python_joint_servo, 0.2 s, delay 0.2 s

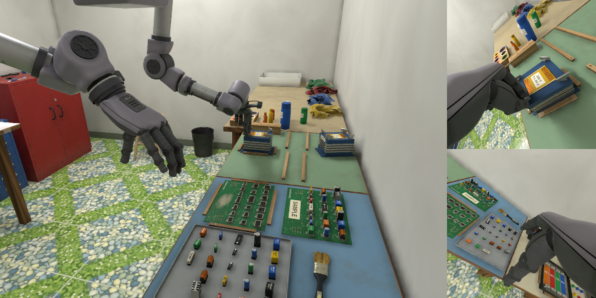R joints -67 54 136 -18 -39 68, 220 -350 1069, 0 0 -100, 100 0 0, 96, tips 15 -12 123, 26 105 124, 5 106 125, -16 106 122, -40 102 103. L joints -18 -2 87 -40 -75 104, 268 367 877, -1 1 -100, 2 -100 -1, 1, tips 15 -37 125, 21 -53 126, 5 -53 126, -11 -40 66, -27 -38 59. Torso joints 686. Base. Camera 497 -810 1316, -25 88 -40, 96 27 -2
right.servo_j([-1.162, 0.948, 2.367, -0.310, -0.685, 1.179])
right.gripper.move(0.096)
right.move_thumb(0.015, -0.012, 0.123)
right.move_index(0.026, 0.105, 0.124)
right.move_middle(0.005, 0.106, 0.125)
right.move_ring(-0.016, 0.106, 0.122)
right.move_little(-0.040, 0.102, 0.103)
left.servo_j([-0.310, -0.027, 1.522, -0.706, -1.307, 1.810])
left.gripper.move(0.001)
left.move_thumb(0.015, -0.037, 0.125)
left.move_index(0.021, -0.053, 0.126)
left.move_middle(0.005, -0.053, 0.126)
left.move_ring(-0.011, -0.040, 0.066)
left.move_little(-0.027, -0.038, 0.059)
torso.move(0.686)
base.move(0.000, 0.000, 0.000)

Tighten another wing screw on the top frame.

left.servo_j([-0.451, 0.035, 1.609, -0.671, -0.941, 1.416])
left.gripper.move(0.000)
left.move_thumb(0.019, -0.068, 0.109)
left.move_index(0.019, -0.033, 0.117)
left.move_middle(0.005, -0.039, 0.117)
left.move_ring(-0.011, -0.040, 0.061)
left.move_little(-0.027, -0.038, 0.056)
